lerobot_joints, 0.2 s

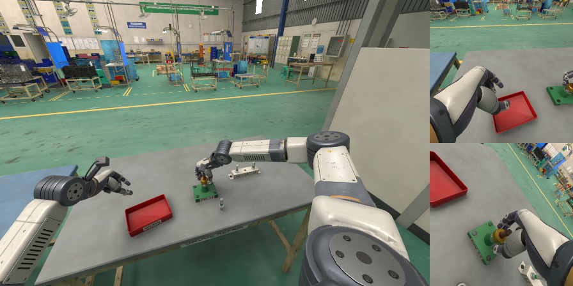R joints 81 72 -99 95 68 -39 30, 576 -413 93, -1 0 -100, 100 8 -1, 41, tips 15 19 124, 24 75 125, 6 75 125, -10 40 66, -22 39 59. L joints 57 5 -49 75 45 -62 50, 655 -119 188, -10 -56 -82, -98 19 0, 21, tips 15 -22 124, 15 -72 126, 6 -43 74, -10 -40 67, -21 -39 60. Torso joints 759. Base. Camera 116 -61 644, 63 -58 -52, -67 -74 0
{"right_j1.pos": 81.0, "right_j2.pos": 72.4, "right_j3.pos": -99.4, "right_j4.pos": 95.5, "right_j5.pos": 67.5, "right_j6.pos": -38.8, "right_j7.pos": 29.9, "right_grip.pos": 43, "right_thumb_x.pos": 15.3, "right_thumb_y.pos": 18.9, "right_thumb_z.pos": 124.5, "right_index_x.pos": 23.9, "right_index_y.pos": 75.0, "right_index_z.pos": 125.5, "right_middle_x.pos": 6.3, "right_middle_y.pos": 74.6, "right_middle_z.pos": 125.0, "right_ring_x.pos": -9.7, "right_ring_y.pos": 40.4, "right_ring_z.pos": 65.6, "right_little_x.pos": -21.5, "right_little_y.pos": 38.8, "right_little_z.pos": 59.3, "left_j1.pos": 57.2, "left_j2.pos": 4.9, "left_j3.pos": -48.5, "left_j4.pos": 74.7, "left_j5.pos": 44.6, "left_j6.pos": -61.9, "left_j7.pos": 49.7, "left_grip.pos": 22, "left_thumb_x.pos": 14.9, "left_thumb_y.pos": -21.5, "left_thumb_z.pos": 124.3, "left_index_x.pos": 15.2, "left_index_y.pos": -71.7, "left_index_z.pos": 125.7, "left_middle_x.pos": 6.1, "left_middle_y.pos": -43.1, "left_middle_z.pos": 74.5, "left_ring_x.pos": -9.7, "left_ring_y.pos": -40.1, "left_ring_z.pos": 66.5, "left_little_x.pos": -21.3, "left_little_y.pos": -39.1, "left_little_z.pos": 60.0, "t1.pos": 759.2, "forward.pos": 0.0, "left.pos": 0.0, "turn_left.pos": 0.0}

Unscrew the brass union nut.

{"right_j1.pos": 79.7, "right_j2.pos": 70.4, "right_j3.pos": -97.9, "right_j4.pos": 99.2, "right_j5.pos": 50.8, "right_j6.pos": -49.9, "right_j7.pos": 60.2, "right_grip.pos": 43, "right_thumb_x.pos": 15.0, "right_thumb_y.pos": 18.2, "right_thumb_z.pos": 124.4, "right_index_x.pos": 23.8, "right_index_y.pos": 75.0, "right_index_z.pos": 125.5, "right_middle_x.pos": 6.3, "right_middle_y.pos": 74.6, "right_middle_z.pos": 124.9, "right_ring_x.pos": -9.7, "right_ring_y.pos": 40.4, "right_ring_z.pos": 65.7, "right_little_x.pos": -21.4, "right_little_y.pos": 38.8, "right_little_z.pos": 59.4, "left_j1.pos": 57.2, "left_j2.pos": 4.9, "left_j3.pos": -48.5, "left_j4.pos": 74.6, "left_j5.pos": 44.6, "left_j6.pos": -61.9, "left_j7.pos": 49.7, "left_grip.pos": 22, "left_thumb_x.pos": 14.8, "left_thumb_y.pos": -21.3, "left_thumb_z.pos": 124.4, "left_index_x.pos": 15.0, "left_index_y.pos": -72.0, "left_index_z.pos": 125.7, "left_middle_x.pos": 6.1, "left_middle_y.pos": -43.1, "left_middle_z.pos": 74.6, "left_ring_x.pos": -9.7, "left_ring_y.pos": -40.1, "left_ring_z.pos": 66.6, "left_little_x.pos": -21.1, "left_little_y.pos": -39.1, "left_little_z.pos": 60.1, "t1.pos": 759.1, "forward.pos": 0.0, "left.pos": 0.0, "turn_left.pos": 0.0}
